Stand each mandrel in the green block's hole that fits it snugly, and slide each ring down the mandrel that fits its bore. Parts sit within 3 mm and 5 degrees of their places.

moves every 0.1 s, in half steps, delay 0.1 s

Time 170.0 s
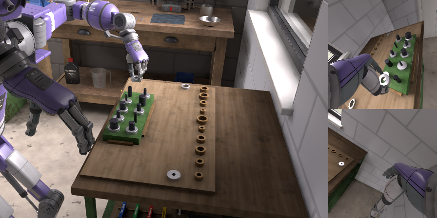C531 R454589378500600500597500477096t515488623i521606624m504606625r487607622e358555367 L477641551500600501439499580021t515478624i515429625m506455563r490458556e400590607

L495502484
L498502495497502501500
hold
hold
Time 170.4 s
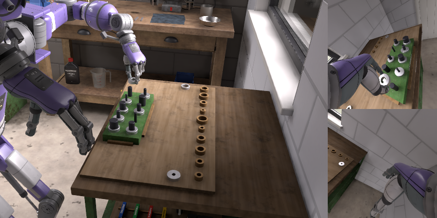C531 R454589378500600500597500477096t515488623i521606624m504606625r487607622e358555367 L476641546500600500440500580021t515478624i515429625m506455563r490458556e401590607

hold
hold
hold
L489512503
L480524507
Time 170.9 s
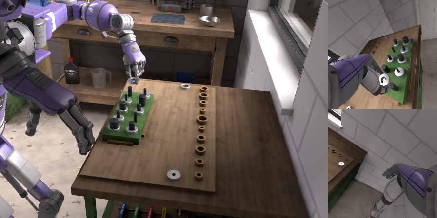C531 R454589378500600500597500477096t515488623i521606624m504606625r487607622e358555367 L475642547499600500440500580021t515478624i515429625m506455563r490458556e400590607

L483526506
L492522502
L497522501
L500520500
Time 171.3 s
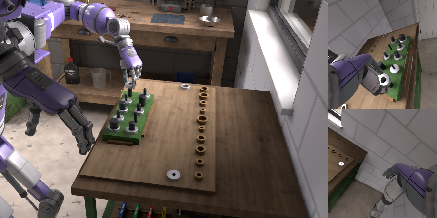C531 R454589378500600500597500477096t515488623i521606624m504606625r487607622e358555367 L473647547500600500440500580021t515478624i515429625m506455563r490458556e398590607

L500512500
hold
hold
L500518500
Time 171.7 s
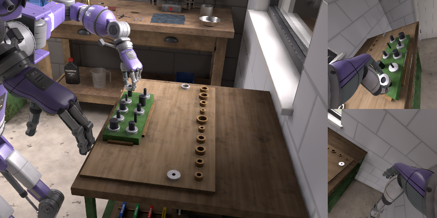C531 R454589378500600500597500477096t515488623i521606624m504606625r487607622e358555367 L473649547500600500440500580021t515478624i515429625m506455563r490458556e398590607

L500534500t501487497i502513497r500499500
L500538500t500496499i500505499
L500532500501500498500t500501500i500499500r500501500
L500520500t500501500r500501500
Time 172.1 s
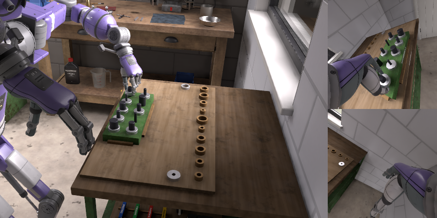C531 R454589378500600500597500477096t515488623i521606624m504606625r487607622e358555367 L473656547500600500440500580023t515480624i515428625m506455563r490457556e400590607

L500508500t500501500i500498500
L500502500t500502500i500498500
L500498500t500505500i500494500m500500502r500500502
L500486500t500506500i500494500m500501505r500501505
